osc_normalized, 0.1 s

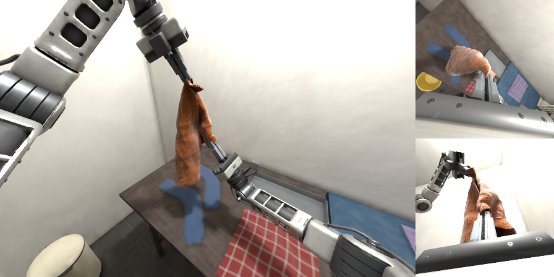R 554 92 1132, 28 65 71, 92 -40 0, 3. L 536 170 1355, 41 -35 -84, 3 -92 40, 4. Base. Head 12 28. Camera 129 19 1384, 86 18 -47, 21 -98 0

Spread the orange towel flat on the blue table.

[-0.013, -0.035, 0.029, -0.062, 0.033, -0.008, 1.00, 0.000, 0.000, 0.000, 0.000, 0.000, 0.000, 1.00, 0.000, 0.000, 0.000, 0.000, 0.000]
